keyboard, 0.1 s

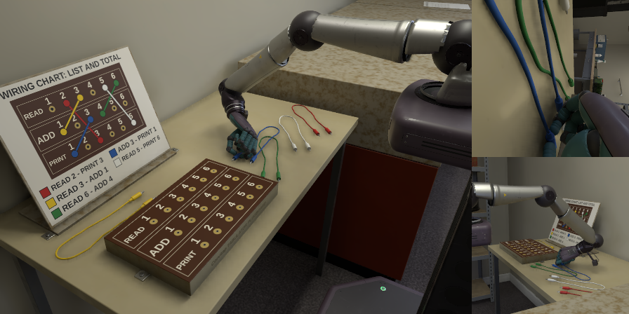R 2 610 988, -40 68 -62, 84 -1 -55, 2, tips 17 34 106, 18 60 108, 6 44 74, -10 40 66, -22 39 60. Base. Camera 612, 0 52 85, 100 0 0

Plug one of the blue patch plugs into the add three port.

> r2 x2 thumb 1 5 -3 index 2 -5 -3 middle 0 0 -1 ring 0 -1 -1
